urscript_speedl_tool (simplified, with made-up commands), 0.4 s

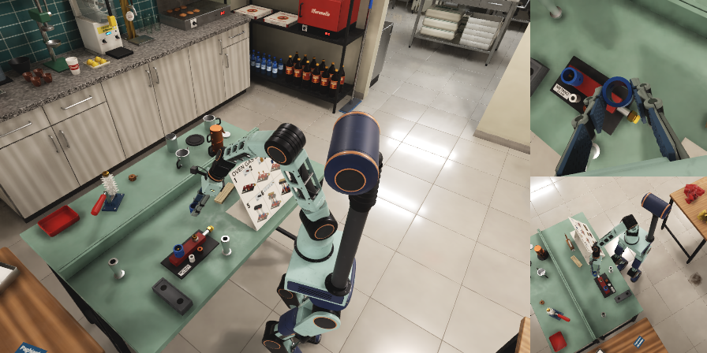R -274 1020 954, -50 86 -9, -18 -1 98, 38. Base. Camera 1199, 1 66 75, 100 -1 0

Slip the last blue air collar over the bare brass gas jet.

speedl(in_tool([-0.035, -0.110, 0.120, 0.00, 0.00, -0.02]), a=5)
rq_move(255)
set_base([0.000, 0.000, 0.000])
